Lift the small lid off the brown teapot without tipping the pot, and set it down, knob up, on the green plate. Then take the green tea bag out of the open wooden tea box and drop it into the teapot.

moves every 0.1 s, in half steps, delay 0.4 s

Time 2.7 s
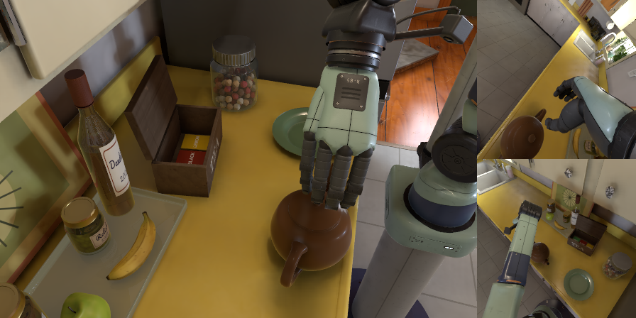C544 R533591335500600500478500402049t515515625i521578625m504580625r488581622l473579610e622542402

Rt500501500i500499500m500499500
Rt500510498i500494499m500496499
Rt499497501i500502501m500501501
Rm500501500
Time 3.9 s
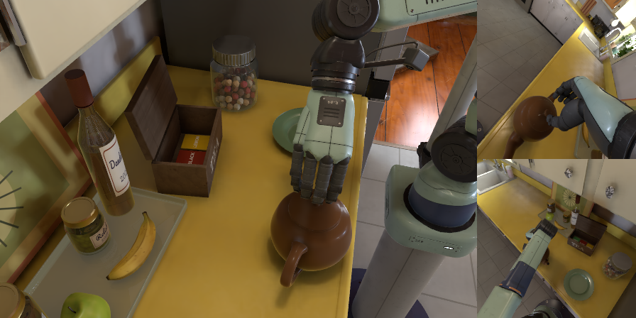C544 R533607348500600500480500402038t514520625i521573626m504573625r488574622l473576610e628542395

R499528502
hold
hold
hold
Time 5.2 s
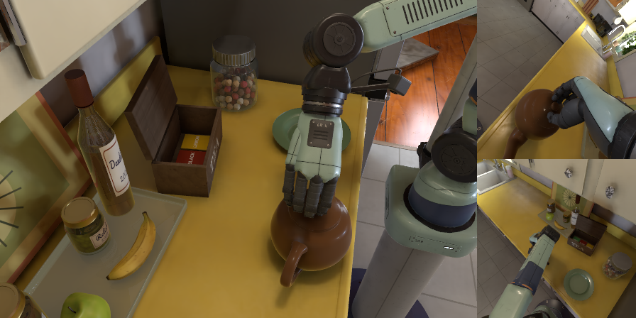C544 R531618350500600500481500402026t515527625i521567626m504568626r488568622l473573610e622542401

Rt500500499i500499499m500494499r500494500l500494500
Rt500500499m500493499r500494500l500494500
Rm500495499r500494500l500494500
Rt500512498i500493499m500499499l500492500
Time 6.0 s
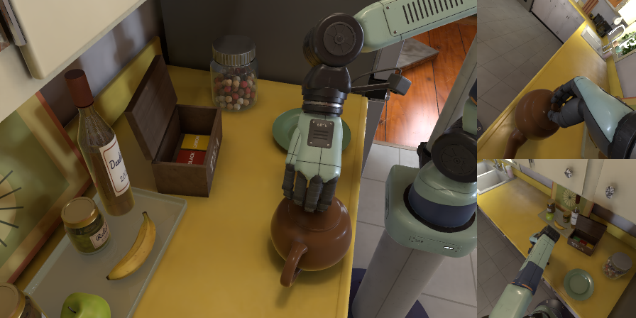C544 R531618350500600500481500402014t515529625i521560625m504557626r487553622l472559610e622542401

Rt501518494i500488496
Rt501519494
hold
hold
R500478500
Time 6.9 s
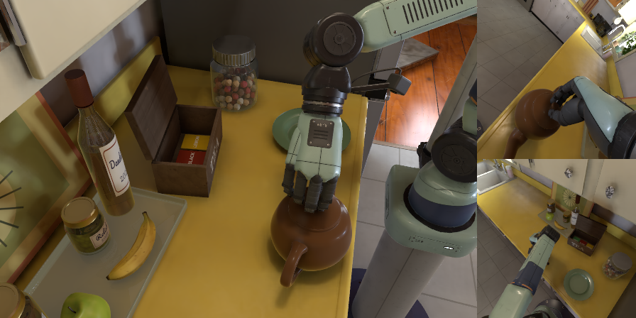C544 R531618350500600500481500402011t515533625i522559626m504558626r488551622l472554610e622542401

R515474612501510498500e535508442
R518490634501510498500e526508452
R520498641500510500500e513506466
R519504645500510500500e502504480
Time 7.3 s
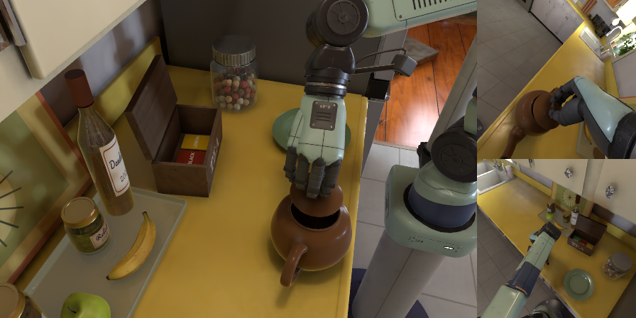C544 R532610353500600500480500402011t514533625i522559626m504559626r488551622l472554610e627542396

R519510645500512500500e494500494
R520522643501512498500e485498508
R520536641501512498500e479496521
R518552634503510499500e473494531
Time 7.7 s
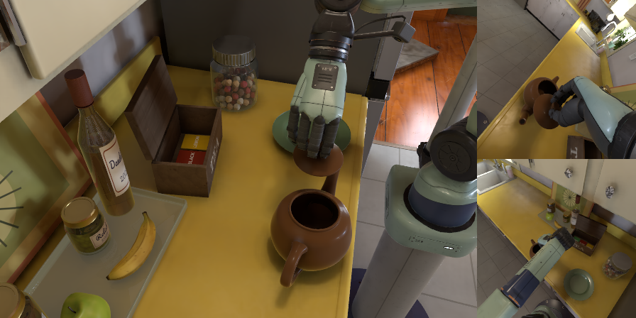C544 R534606372500600500475500403011t515533624i521559626m504559626r488551622l472554610e631543387

R517564629503510499500
R517574623502510501500
R517582617500510500500t503517495i499487495
R516584608500508500500
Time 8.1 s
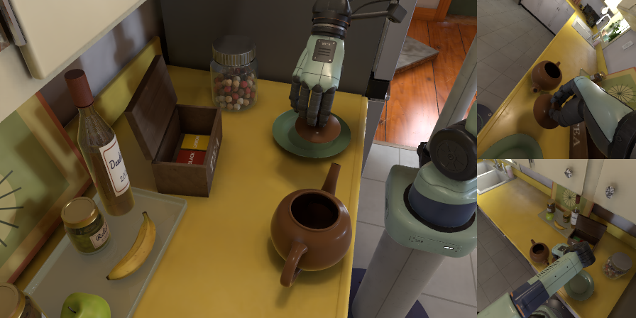C544 R538609394500600499468499405011t515533624i521559626m504559626r488551622l472554610e630543387

R513582597
R511570577503504499500
R508554555
R505534531
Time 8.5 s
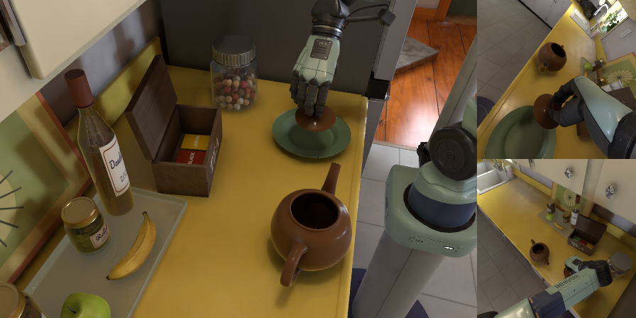C544 R541620414500600500463500407011t515533624i521559626m504559626r488551622l472554610e625542394

R501516515
hold
hold
hold
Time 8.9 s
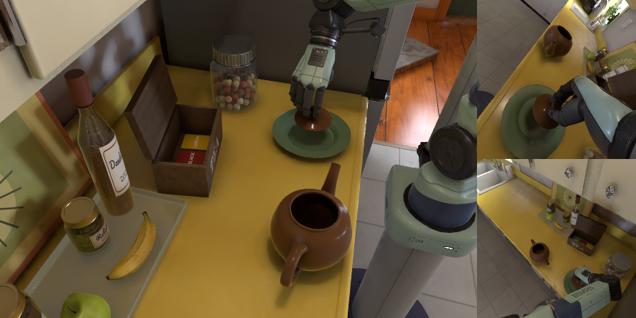C544 R543632428500600500460500408011t515533625i522559626m504558625r488551622l472554610e620542405

R501518498
R501536496499500502500
R501546496
R501544498
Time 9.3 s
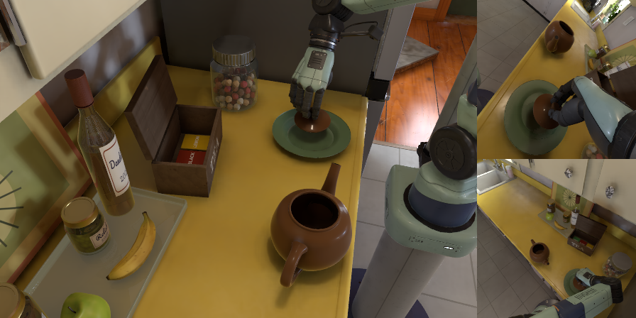C544 R543634430500600500460500408011t515533625i522559626m504558625r488551622l472554610e620542406

R501538498
R500530500
R501520498
Ri499486495m500496498
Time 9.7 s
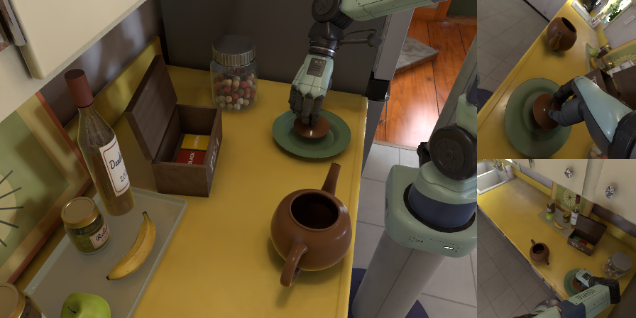C544 R543639429500600500460500408011t515533625i522559626m504558625r488551622l472554610e619542408

hold
hold
Rt501514496i499491497m500498500
Rt500505499i499497499m500499500
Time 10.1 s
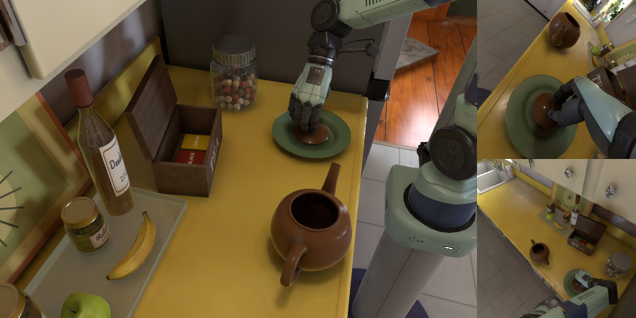C544 R543644429500600500460500408011t516532625i521558626m504558625r488551622l472554610e617542411

Rt500499500i500501500m500501500r500501500l500501500
R500504500t500497500i500503500m500504500r500504500l500504500
Rt500495500i500505500m500506500r500506500l500506500
Rt500486499i500516499m500518501r500524501l500519500
Rt500490500i500514500m501519501r500520500l500515500
Ri500509500m501511501
Rt499500500m500501500l500506499
Ri499500500
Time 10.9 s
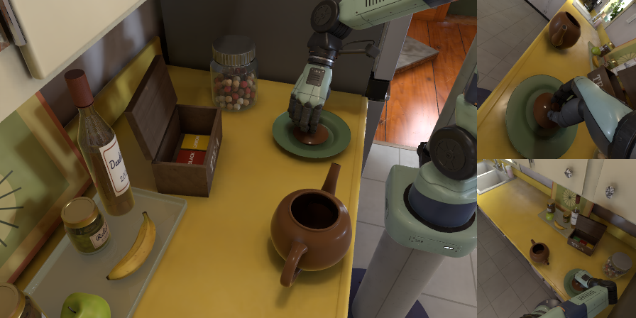C544 R543644429500600500460500408018t516528625i522561626m504560624r488555622l472558610e617542411

hold
R500498500
R500494500
R500480500
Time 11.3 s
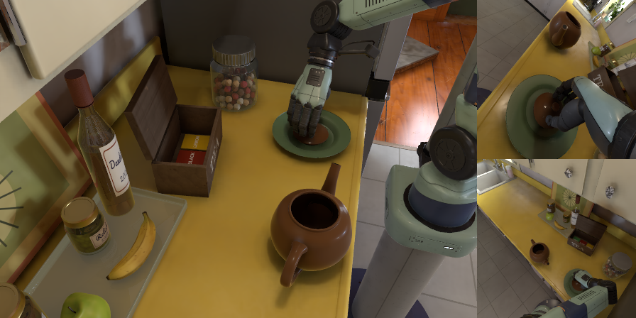C544 R543644429500600500460500408042t516518625i522575626m504576625r488575622l472574610e617542411

R499464502
R500450500
R500444500
R501448498
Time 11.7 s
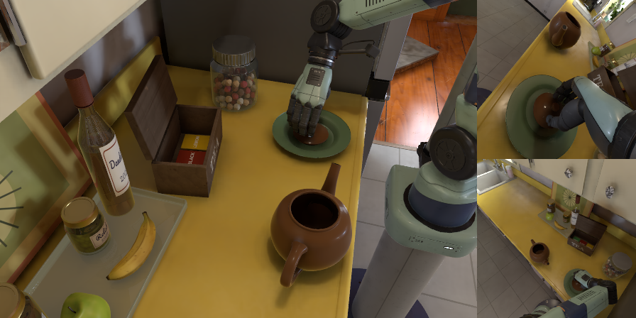C544 R543644429500600500460500408041t515519625i521575626m504575625r488575622l472577609e617542411

R500456500
R500472500
hold
hold
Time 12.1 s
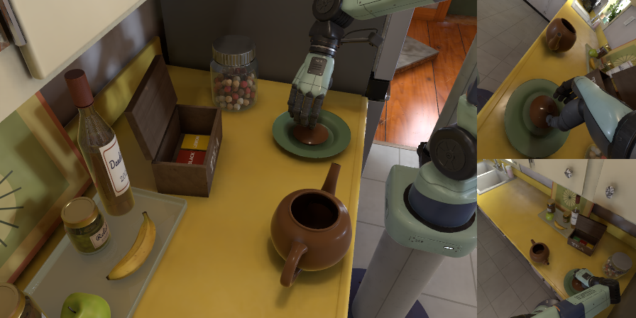C544 R543636429499600500460500408041t515519625i521575626m504575625r488575622l472577609e619542407

hold
hold
Rt500499500i500501500m500499500
Rt500493501i499509502m500491496r500494498l501499500
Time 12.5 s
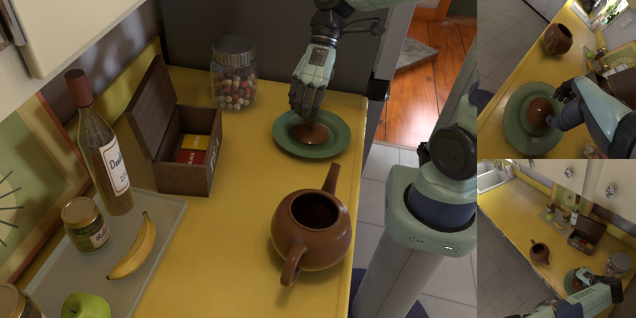C544 R543632429500600500460500408041t515519625i521575626m504575625r488575622l472577609e620542404

Rt500482501i497520501m501476479r501480487l503485497
Rt500474499i495526498m502471459r502469468l506469483
Rt501477497i496520496m502481461r502474454l506465462
Rt500486497r501487464l503479459
Ri499504499m500498492r501497482l501495473
Rm500500495l500500490
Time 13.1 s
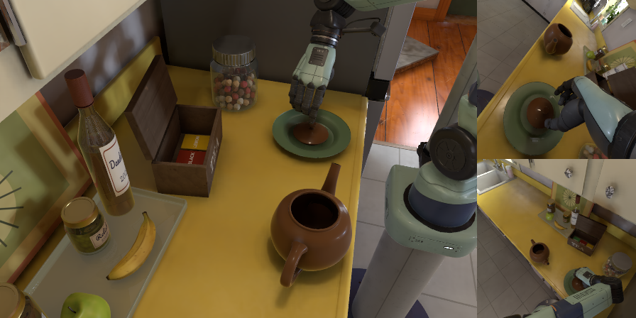C544 R543632429500600500460500408051t515507626i519590627m504555610r488559613l474566607e620542405

Rm500501496r500500498l501500498
Rr500501496l500501497
hold
R489496494500498500500t500515502i500490502
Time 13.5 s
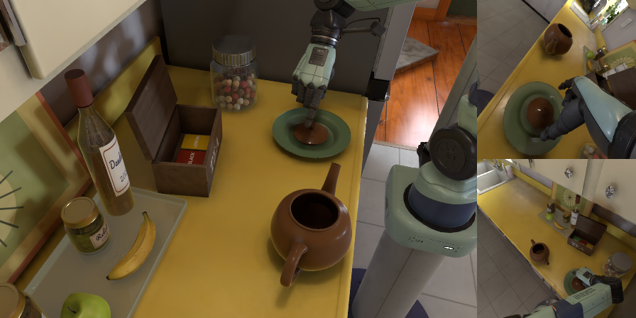C544 R543632429500600500460500408071t515488623i515606624m506542578r490539570l479538563e620542405

R467490485497496501500t500517499i500489502
R440484472496492505500t500515496i500487500
R418478461496488507500t501510490i500489493
R406476453496486507500t501511485i500489488e467508559
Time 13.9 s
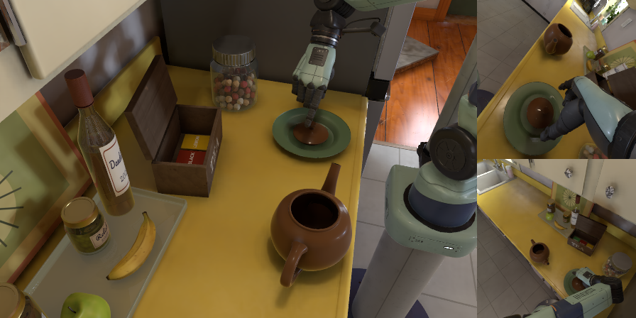C544 R543632429500600500460500408071t515489623i515605624m506544575r490540567l479539560e620542405

R398476451494486506500t501511487i501489484
R396478450493486508500t501513492i501490489
R394482449493486508500t501510497i501490494
R392486449493486508500t501511500i501491499
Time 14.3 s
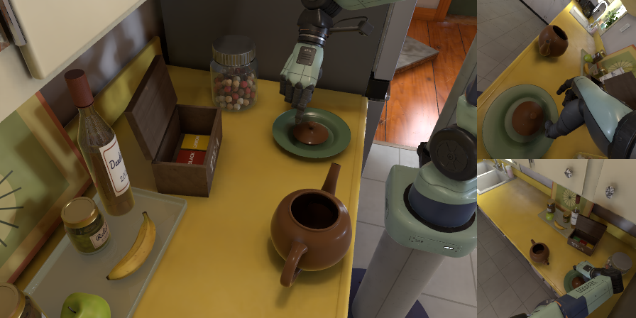C544 R533629425497600498465498407040t516509617i515586621m506544575r490540566l478539560e618542408

R392490449493486508500t501507500i502488500
R393494447495488509500i500495500
R393498447495488509500t500503500i500495500
R393502447495488509500t499495499i500498499m500500499
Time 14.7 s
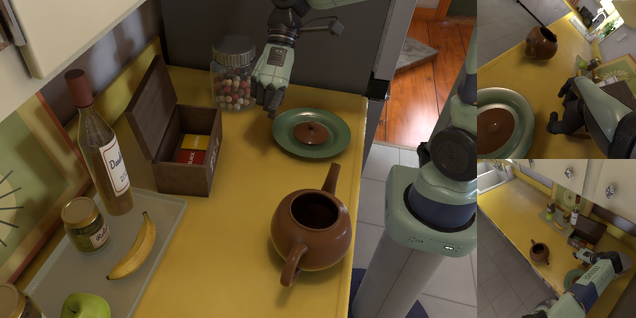C544 R517626417494600495472493404019t517524606i517572608m506544575r490540566l478539560e611544419

R392506449496488507500t500497500i501497500
R394508449494488506500t500501500i500498500
R396510450494490506500m500500501
R405510455496490507500t500503500
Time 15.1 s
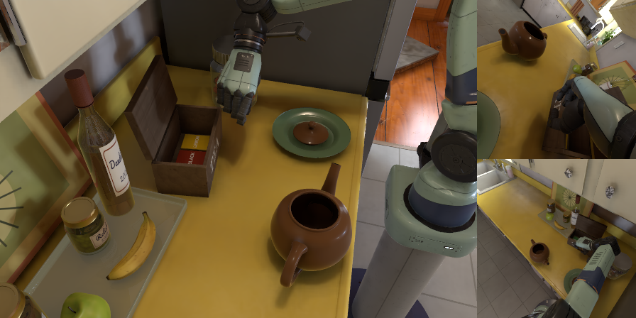C544 R499625409491599491480490403008t518531607i518564608m506544575r490540566l478539560e598549428

R420508462496492507500t501503498i501496498m500500499r500500499l500500499
R443506474t500502500i500499500m500501500r500500499l501500500
R467504485t500502499i500497499m500500499l501500499
R485502493499498502500t500500501i500502501m500500501r500500501l501500500
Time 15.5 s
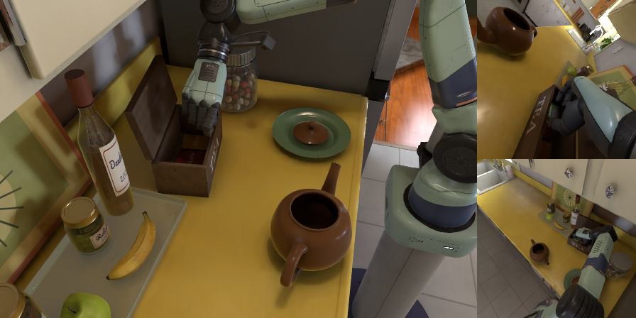C544 R482626401488599488486486402008t517530607i518562608m506543574r490540566l478539560e583556433

hold
Rl500500501
hold
R500502500
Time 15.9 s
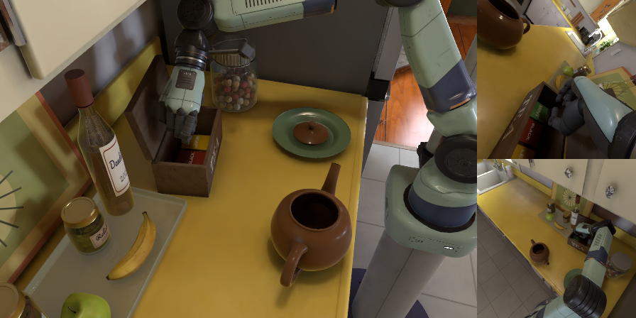C544 R473627397487598486490484402004t518533606i518560607m506544573r490540566l479539559e573562434

R500520500500502500500
R500544500
R500570500
R500584500
R502592501
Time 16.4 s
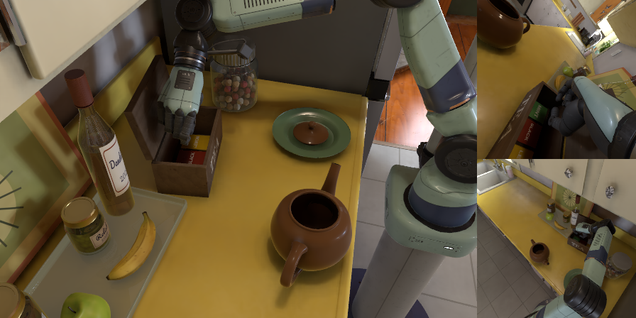C544 R473627396486598486491484402006t518532607i518562608m506544574r490540567l479539560e572563434

R502590501e480526523
R500578500
R500560500
R500546500
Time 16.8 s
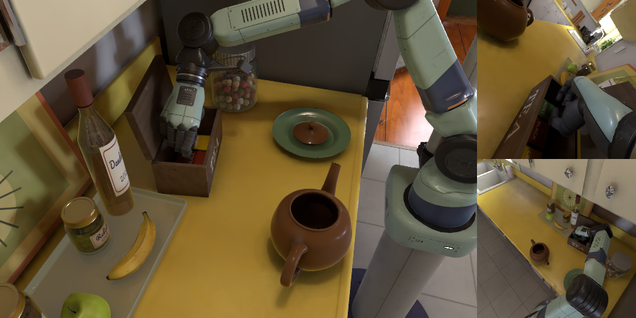C544 R473638396486598486490484402006t518532607i518562608m506544574r490540567l479539560e571564436

R500536500
R500524500
hold
hold
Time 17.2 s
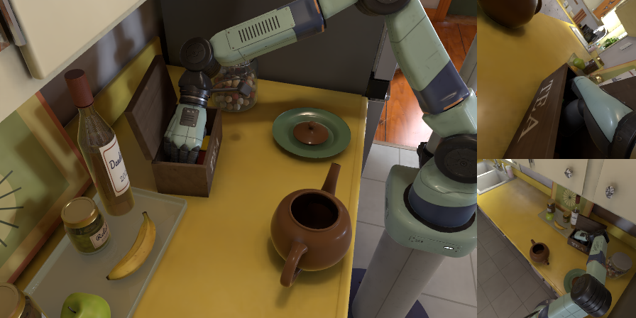C544 R473650396486598486490484402006t518532607i518562608m506544574r490540567l479539560e568568439

hold
Rt500498502
Rt500504502i500495500
Rt500504501
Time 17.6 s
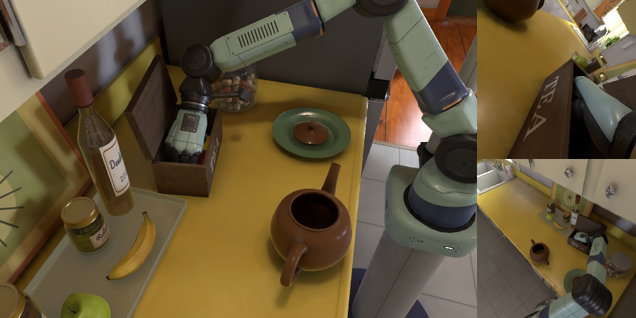C544 R473652397486598486490485402004t518534605i518562608m506544574r490540567l479539560e567569439

Ri500495500
Ri500495500
Ri500495500
Rt500501501i501495499
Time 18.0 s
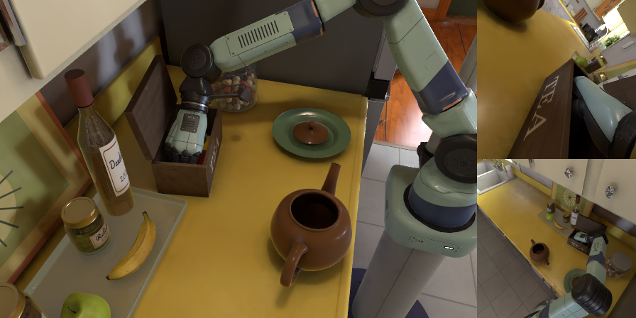C544 R473653397486598486490485402001t517536605i518560608m506544574r490540567l479539560e567569439

Rt500502501i501495499
Ri501495499
Rt500503501
Rt501500500i500499499r500500499
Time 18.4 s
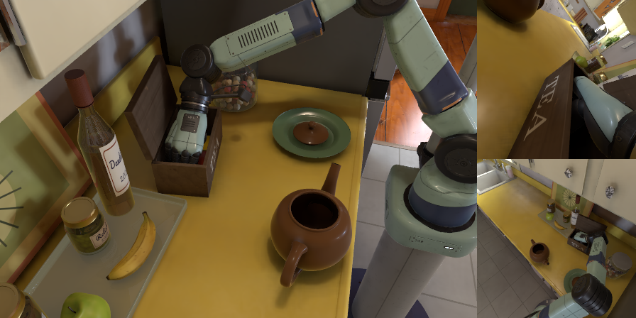C544 R473653397486598486490485402000t517538605i519555608m506543574r490540567l479539560e567569439

Rt501503499i500496498m500500498r500500498l500500498
Rt501506497i501494497m500500497r500500497l500500497
Ri501494497m500500497r500500497
Rm500500497r500500497l501500497
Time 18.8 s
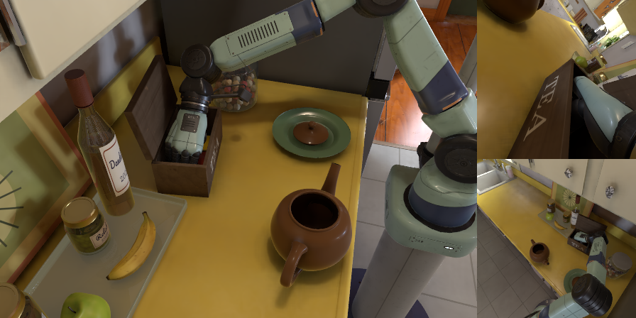C544 R473652397486598486490485402000t517539606i519552608m506543574r490540567l479539560e567569439

Rm500500497r500500497
Rm500500497r500500497l501501498
Rm500500497r500500497l500500498
Rm500500497r500500497l500500498
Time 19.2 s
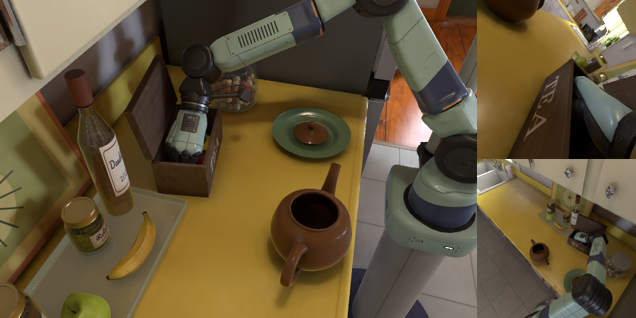C544 R473653397486598486490484402000t517539606i519551607m506544571r490540563l479539557e567569439

Rm500500497l500500498
Rm500500497r500501498l500501498
R500504500
R500492500m500501498l500501499
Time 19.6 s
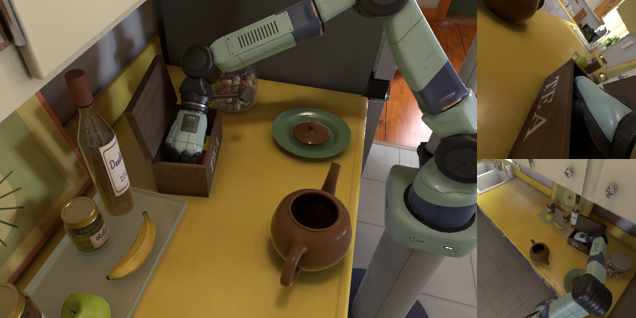C544 R473653396486598486490484402000t517539606i519551607m506544567r491540560l479540554e567569439

R500476500r499501499l500501499
R501458503
R501442503i501494497r499501499
R502426507t501506497r500502499
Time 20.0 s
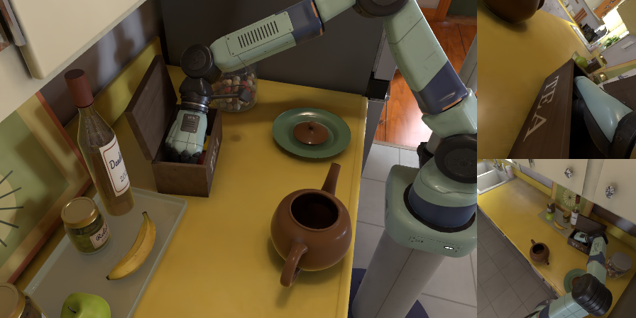C544 R473653396486598486490484402000t517539606i519551607m507544564r491541557l479541552e567569439

R504410508
R505398510t501507497i501494496
R505394510
R505394510
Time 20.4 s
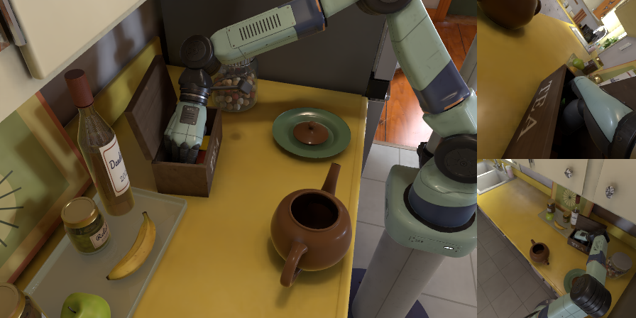C544 R473646397486598486490484402000t517539606i519551608m507545563r490542556l478542551e568568439

R503400509
R502416507
R501436504
R501462503
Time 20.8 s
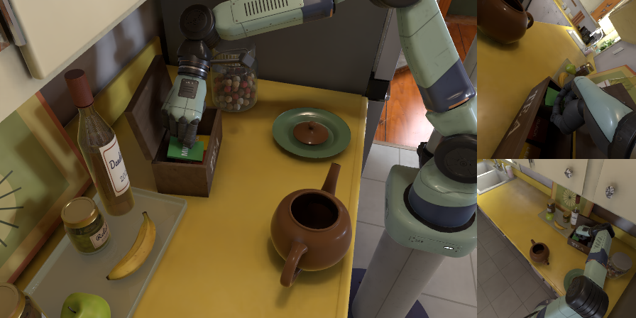C544 R474631398486598486490484402000t517539606i519551608m507545563r490543556l478542551e572563436

hold
hold
hold
hold
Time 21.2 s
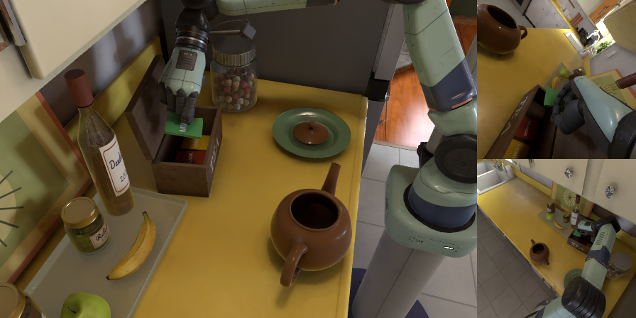C544 R474617399486598486490484402000t517539606i519551608m507545563r490543556l478542551e575561434

hold
hold
hold
hold
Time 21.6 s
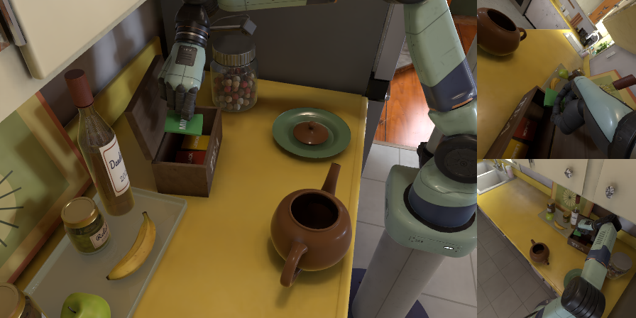C544 R474616400486598486490484402000t517539606i519551608m507545563r490543556l478542551e575560434

R521500486499500502500
R545498470498502506500
R575496450499502510500
R595494438498504514500
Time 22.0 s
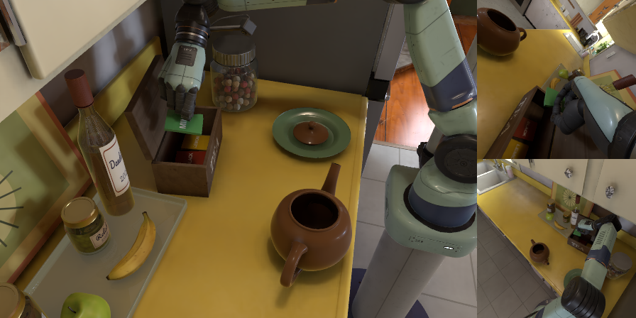C544 R474616399486598486490484402000t517539606i519551608m507545563r490543556l478542551e575560434

R608494425497504516500
R613496423497504516500
R612496418497504516500
R612498418497504516500
